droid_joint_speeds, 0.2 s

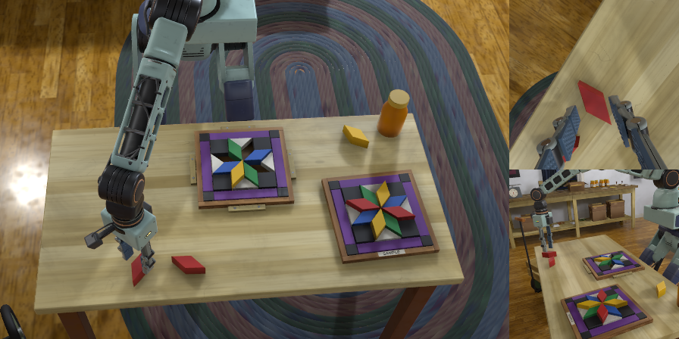R joints 4 66 -20 56 21 61 18, 673 -147 66, 0 0 -100, -65 -76 0, 45. Torso joints 304. Base. Camera 1348 -12 1334, -57 9 -81, 10 99 4

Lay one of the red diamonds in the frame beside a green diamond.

[0.00, 0.02, 0.01, 0.01, 0.00, -0.03, -0.01, 0.68, 0.000, 0.000, 0.000, 0.00]
